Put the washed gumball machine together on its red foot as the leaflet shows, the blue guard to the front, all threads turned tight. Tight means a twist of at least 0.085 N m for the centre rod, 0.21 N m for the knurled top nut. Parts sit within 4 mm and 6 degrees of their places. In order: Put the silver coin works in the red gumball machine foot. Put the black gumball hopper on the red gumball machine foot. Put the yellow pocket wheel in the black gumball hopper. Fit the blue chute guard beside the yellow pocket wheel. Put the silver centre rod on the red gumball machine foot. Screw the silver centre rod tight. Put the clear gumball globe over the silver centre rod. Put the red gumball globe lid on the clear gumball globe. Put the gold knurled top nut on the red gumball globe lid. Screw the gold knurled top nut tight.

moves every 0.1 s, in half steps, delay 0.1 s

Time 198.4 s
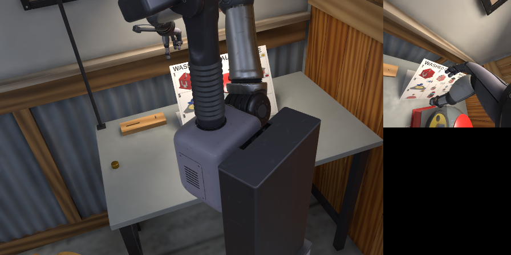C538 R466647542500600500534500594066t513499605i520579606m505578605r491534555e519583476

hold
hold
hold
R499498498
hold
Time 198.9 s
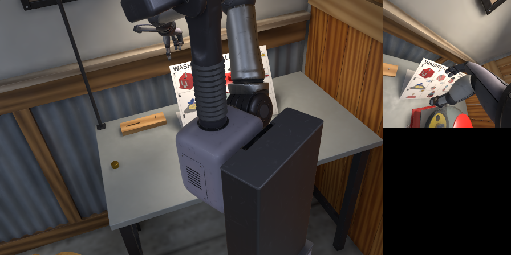C538 R467647542500600500534500594066t513499605i520579606m505578605r491534555e519584476

hold
hold
R484516490500498500500
R468532479500494500500
R447554468500490500500
R435566462500486500500
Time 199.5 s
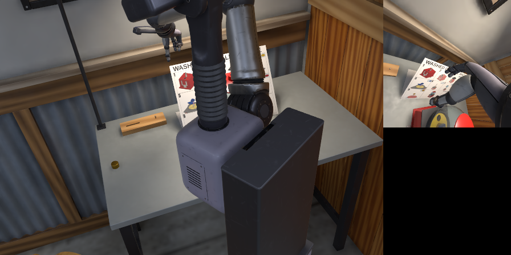C538 R465649541500600500533500594067t513499605i520579606m505578605r491534555e517584476

R425578457500482500500e443514509
R420584453500478500500e439520510
R418590450500474500500e435524511
R416590449500474500500e429528507
R416592449500472500500
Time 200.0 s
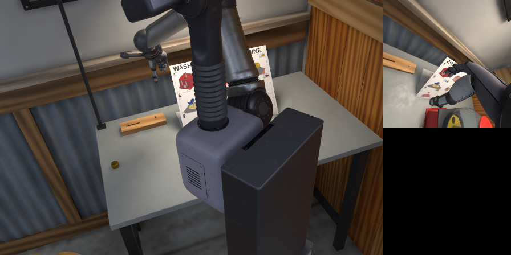C538 R450665533500600500520500598067t513499605i520579606m505578605r491534555e505587478

R415590450500470500500
R416592451500468500500
R418592450498468501500
R418592450500468503500e426552500
R418592450500468503500e428558498
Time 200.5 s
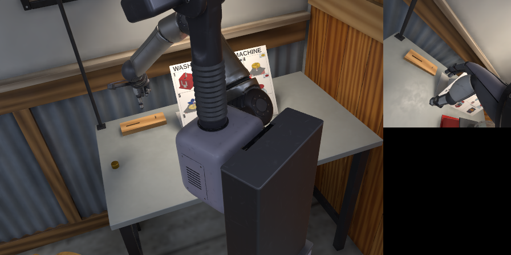C538 R432685523501600500499500600067t513499605i520579606m505578605r491534555e489594478

R418592450500468500500e428564496
R419592452500468500500e428570493
R419592452500470500500e430574489
R421594450501472502500e435582488
R423594454501476502500
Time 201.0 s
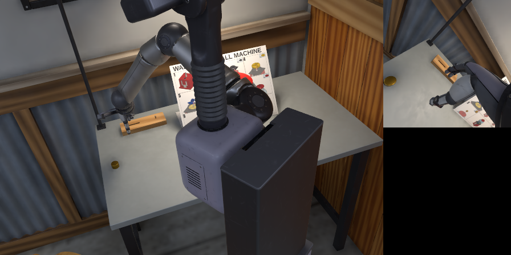C538 R415705513501600500476500597067t513499605i520579606m505578605r491534555e473608477

R427592456501478502500
R436584461500480500500
R446574466500484500500
R459562474500488500500
R472550481501492502500
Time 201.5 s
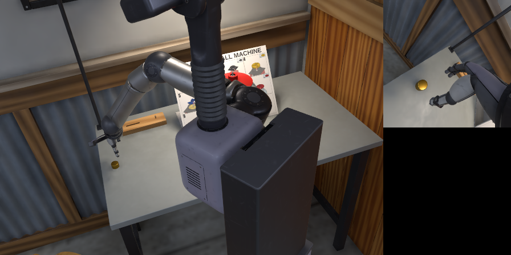C538 R400724505501600500461500592067t513499605i520579606m505578605r491534555e462626474

R484532490
hold
hold
hold
hold
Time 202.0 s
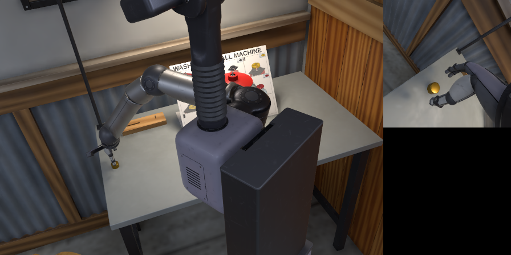C538 R396731502500600500458500591067t513499605i520579606m505578605r491534555e460634472

hold
hold
R503498500
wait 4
R503516498t500505500i500496500m500495500
R505530496498500501500
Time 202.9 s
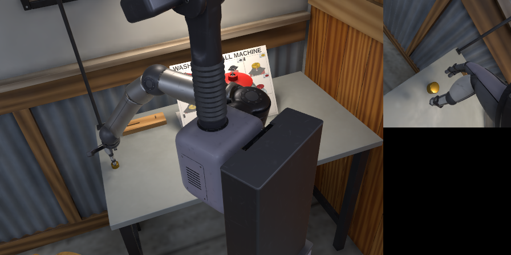C538 R396731503500600500458500591066t513499605i520579606m505578605r491534555e460634472

R505542496i500496500m500495500
R503540498t499505500i500496500m500495500
R503536500t499505500i500496500m500495500
R502528499i500496500m500495500
R502516499t500504500i500496500m500495500
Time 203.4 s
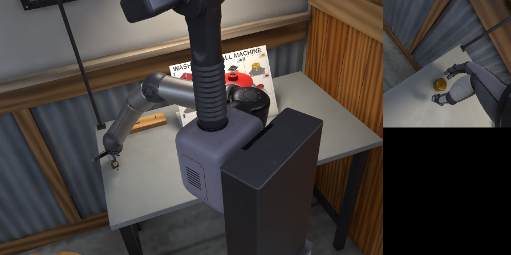C538 R397739503500600500458500591052t512507605i520572606m505570605r491534555e459640472

Rt500504500i500496500m500495500
Rt500504500i500495500m500495500
Rt500504500i500495500m500495500
Rt500504500i500495500m500495500
Rt500504500i500495500m500495500
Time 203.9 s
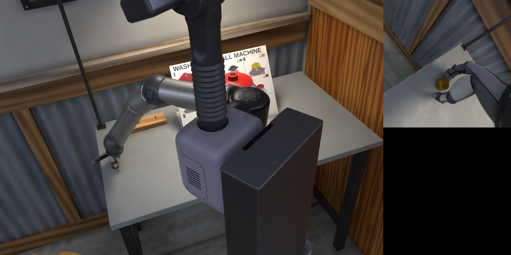C538 R397740502500600500458500591039t512512605i520565606m505563605r491534555e459642471

Rt500504500i500495500m500495500
Rt500504500i500494500m500495500
Rt500504500i500494500m500495500
Rt500505500i500494500m500495500
Rt500505500i500494500m500494500
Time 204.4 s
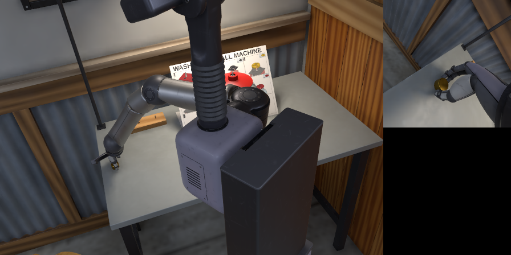C538 R397740502500600500458500591027t513517605i520557606m505556606r491534555e459642471

Rt500502499i500499499m500499499
Rt501507499i500497499m500498499
Rt501513497i500496498m500496497r500500497
Rt501514497i499494499m500494498
Ri499494498
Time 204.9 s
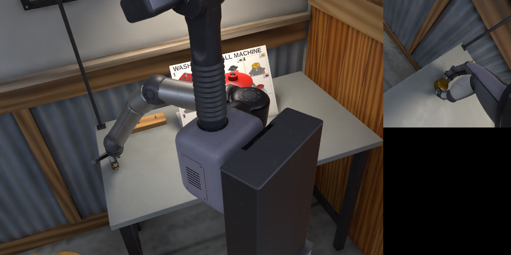C538 R397740502500600500458500591024t513519604i520556605m505555605r491534554e459642471

Rt501513497i499492498m500493498r500500498
Rr500500498
Rr500500498
hold
R500490497r500501498
R499474498500496500500
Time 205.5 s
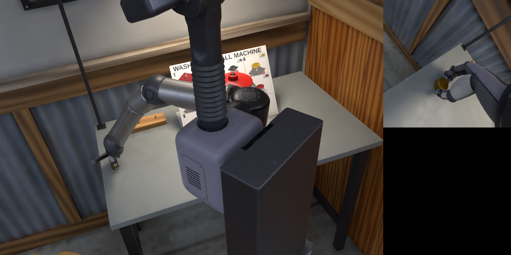C538 R397740502500600500458500591022t513520604i521555605m505554605r491534550e459642471

R499452498500490500500e510456513
R500432500500484500500r500501498
R502414499500476500500
R502398499500468500500
R500390497500460500500
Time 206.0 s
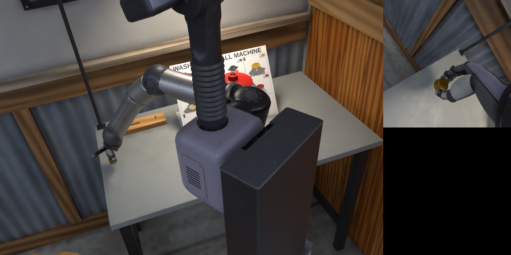C538 R397731503500600500451500587022t513520604i521555605m505554605r491536548e460633473

R500390497500456500500
R503394498500454500500e552422528
R506398498500454500500
R508402497500452500500
R510406497500452500500
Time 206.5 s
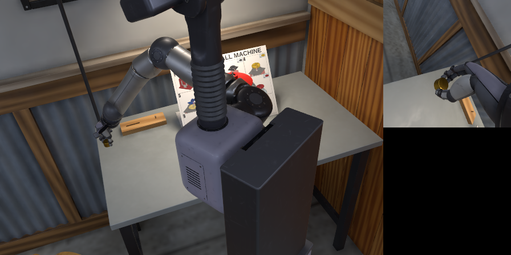C538 R397709502500600500427500568022t513520604i521555605m505554605r491536547e469614477

R515408496500452500500
R519412495500452500500
R525412496500452500500
R529414495500452500500t503513497
R533414494500452500500
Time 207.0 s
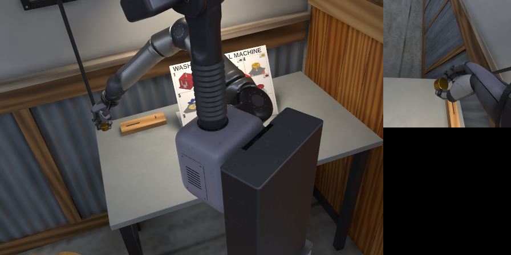C538 R400690502500600500408500539022t512520604i521555605m505554605r491536547e486607488

R535414493500452500500
R539414492502452499500e577524544
R544412491502452499500
R551412491502454499500
R555408490499454498500
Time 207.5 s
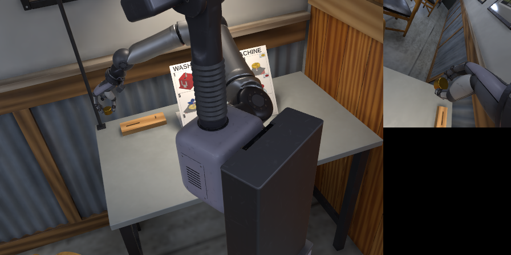C538 R408672501500600500400500506022t514520604i521556605m505553605r491536547e503610498

R557410488500458500500
R557414488500462500500
R551426491500470500500
R544440491499478498500t500513497i498492498m500495498
R531458491499486498500
